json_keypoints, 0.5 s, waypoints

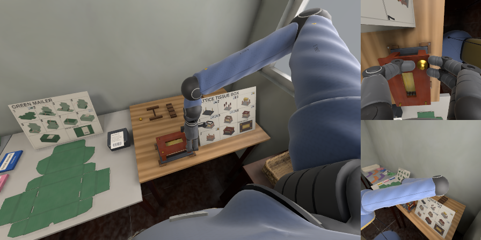R 503 -214 931, 0 1 -100, -99 16 0, 26, tips 0 -24 158, 15 25 160, -15 24 160. Base. Head -19 48. Camera 131 -33 1588, 63 -22 -75, -33 -94 0
{"arm": {"points": [502.8, -215.2, 1051.0, 525.8, -218.0, 931.0, 479.9, -210.6, 931.0], "thumb": [0.0, -24.4, 158.1], "index": [15.2, 24.7, 160.1], "middle": [-15.2, 24.4, 159.8]}, "base": [0.0, 0.0, 0.000], "head": [-0.337, 0.836]}

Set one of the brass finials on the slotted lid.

{"arm": {"points": [501.5, -213.9, 1050.5, 513.3, -201.4, 930.6, 489.4, -224.5, 930.5], "thumb": [0.0, -17.3, 154.9], "index": [15.2, 18.3, 157.9], "middle": [-15.2, 18.0, 157.6]}}
